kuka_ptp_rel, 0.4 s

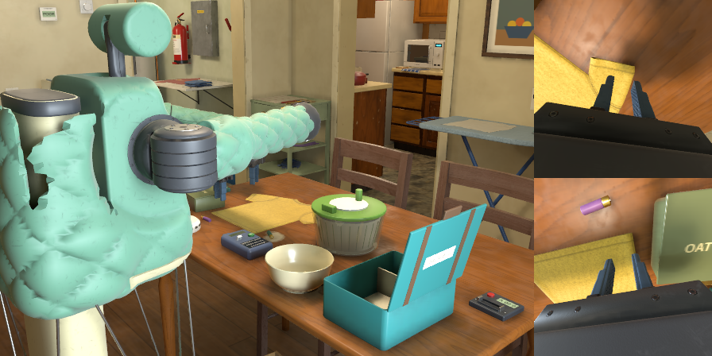R joints 90 -17 -107 74 -86 73 -89, 632 432 70, 0 0 -100, 3 100 0, 29. L joints 84 57 -98 82 88 -77 -35, 858 509 70, 0 0 -100, 87 50 0, 29. Torso joints 649. Base. Camera -497 -1191 720, 62 74 -28, 76 -64 -1

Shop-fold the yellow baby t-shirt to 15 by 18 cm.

R: PTP_REL {A1 -0.71, A2 -0.55, A3 -0.45, A4 -0.88, A5 -0.33, A6 -0.37, A7 -0.19}
L: PTP_REL {A1 -0.61, A2 -0.23, A3 -0.32, A4 -0.50, A5 -0.13, A6 0.87, A7 -0.20}
